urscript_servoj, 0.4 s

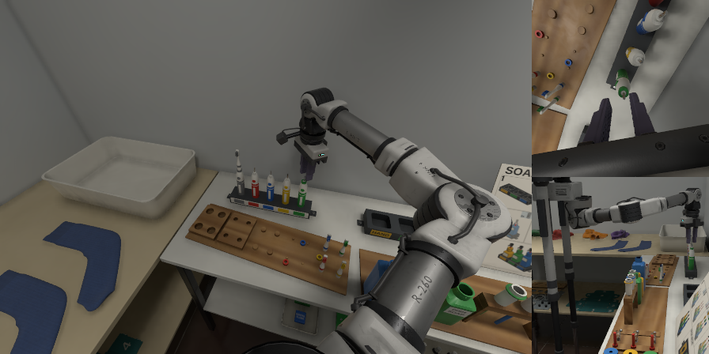R joints 45 98 -83 87 -83 97 -78, 802 -5 985, 1 0 -100, 85 52 1, 26. Torso joints 624. Base. Camera 253 16 1425, 75 15 -65, 19 -98 0
servoj([0.7809, 1.7101, -1.4515, 1.5251, -1.4432, 1.6911, -1.3618])
rq_move(194)
set_torso([0.624])
set_base([0.000, 0.000, 0.0000])

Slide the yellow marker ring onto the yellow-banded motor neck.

servoj([0.9875, 1.6856, -1.3929, 1.8212, -1.4207, 1.7123, -1.3930])
rq_move(189)
set_torso([0.626])
